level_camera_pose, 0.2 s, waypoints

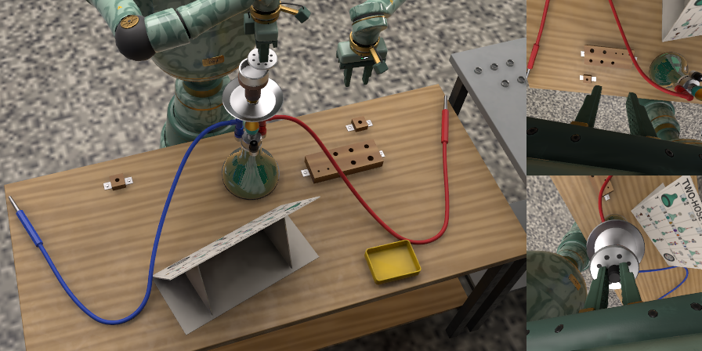R 36 1191 1118, 0 100 -1, 11 -1 -99, 17. L 272 1307 1144, 1 100 1, -98 1 -18, 36. Base. Camera 1719, 3 84 55, 100 -3 0
R509798530500600499511499401017 L568827536501600501402501482036 B500500500

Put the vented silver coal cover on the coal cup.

R506800529499600499511499401000
